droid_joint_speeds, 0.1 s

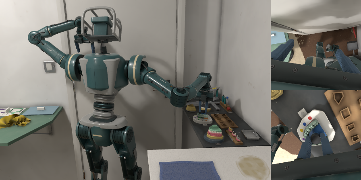R joints 120 129 -111 110 -107 99 163, 174 -586 69, 0 0 -100, 0 -100 0, 24. L joints 14 126 56 130 148 -100 61, 193 221 423, 31 6 -95, -3 -100 -7, 110. Torso joints 470. Base. Camera -1253 -658 632, 90 33 -29, 33 -94 -3

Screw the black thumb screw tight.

[0.00, 0.00, 0.00, 0.00, 0.00, 0.00, 0.01, 0.69, 0.00, 0.00, 0.00, 0.00, 0.00, 0.00, 0.00, 0.00, 0.000, 0.000, 0.000, 0.00]
